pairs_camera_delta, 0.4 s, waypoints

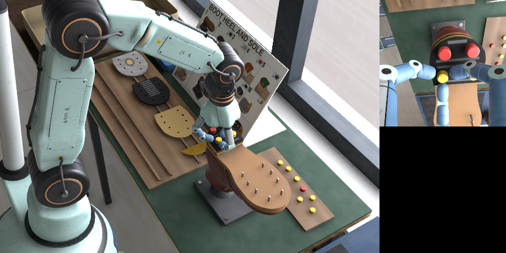R 73 37 1253, 0 69 72, 100 6 -6, 24, tips 0 -20 132, 17 10 132, -17 10 132. Base. Camera 1947, 1 -70 -72

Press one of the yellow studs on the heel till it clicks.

position x=+0 y=-9 z=-9 grip=-5 thumb thumb_x=+0 thumb_y=+3 thumb_z=-1 index index_x=-4 index_y=-2 index_z=-2 middle middle_x=+4 middle_y=-2 middle_z=-2 | base forward=+0 left=+0 turn_left=+0.0
